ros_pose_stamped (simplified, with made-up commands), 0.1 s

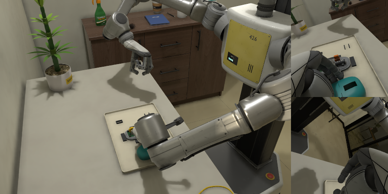R 534 -170 121, 25 28 -93, -70 72 2, 5, tips 17 35 122, 18 67 124, 7 46 80, -11 44 71. L 640 140 29, -29 -1 -96, -5 100 0, 54, tips 13 -15 134, 25 -85 136, 6 -86 136, -11 -86 131. Camera 949 689 683, -37 -72 -58, -88 47 -2
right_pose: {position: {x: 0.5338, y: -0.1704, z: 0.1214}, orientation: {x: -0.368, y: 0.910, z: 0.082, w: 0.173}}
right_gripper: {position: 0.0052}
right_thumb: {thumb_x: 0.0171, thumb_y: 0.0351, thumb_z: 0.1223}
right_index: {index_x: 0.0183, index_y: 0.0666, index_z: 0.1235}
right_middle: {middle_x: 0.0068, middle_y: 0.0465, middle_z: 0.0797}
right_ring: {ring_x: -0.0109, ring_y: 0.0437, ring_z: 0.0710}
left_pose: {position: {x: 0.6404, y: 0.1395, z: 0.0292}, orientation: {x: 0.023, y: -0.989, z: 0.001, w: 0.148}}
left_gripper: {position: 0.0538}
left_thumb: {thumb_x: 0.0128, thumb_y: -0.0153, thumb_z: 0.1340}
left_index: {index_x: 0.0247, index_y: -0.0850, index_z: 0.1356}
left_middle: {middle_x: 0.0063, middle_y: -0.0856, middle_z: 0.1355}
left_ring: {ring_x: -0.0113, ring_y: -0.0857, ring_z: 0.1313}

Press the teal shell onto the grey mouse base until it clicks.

right_pose: {position: {x: 0.5339, y: -0.1704, z: 0.1213}, orientation: {x: -0.368, y: 0.910, z: 0.082, w: 0.173}}
right_gripper: {position: 0.0055}
right_thumb: {thumb_x: 0.0170, thumb_y: 0.0352, thumb_z: 0.1223}
right_index: {index_x: 0.0183, index_y: 0.0662, index_z: 0.1234}
right_middle: {middle_x: 0.0069, middle_y: 0.0467, middle_z: 0.0797}
right_ring: {ring_x: -0.0109, ring_y: 0.0437, ring_z: 0.0708}
left_pose: {position: {x: 0.6404, y: 0.1396, z: 0.0292}, orientation: {x: 0.023, y: -0.989, z: 0.001, w: 0.148}}
left_gripper: {position: 0.0532}
left_thumb: {thumb_x: 0.0128, thumb_y: -0.0161, thumb_z: 0.1340}
left_index: {index_x: 0.0247, index_y: -0.0827, index_z: 0.1356}
left_middle: {middle_x: 0.0063, middle_y: -0.0857, middle_z: 0.1354}
left_ring: {ring_x: -0.0113, ring_y: -0.0834, ring_z: 0.1313}
